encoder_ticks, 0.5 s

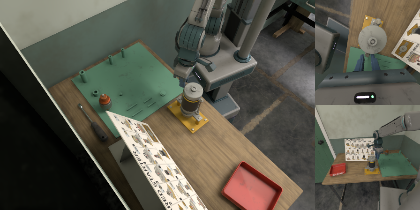R joints -47 6 -5 112 1 62 96, 361 269 183, 0 0 -100, 82 57 0, 19. Torso joints 423. Camera 701 711 910, -24 -46 -86, -90 44 1
1517,2117,1987,3326,2058,2751,3146,19,423

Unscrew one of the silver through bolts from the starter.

1490,2108,1964,3335,2060,2749,3736,1,423
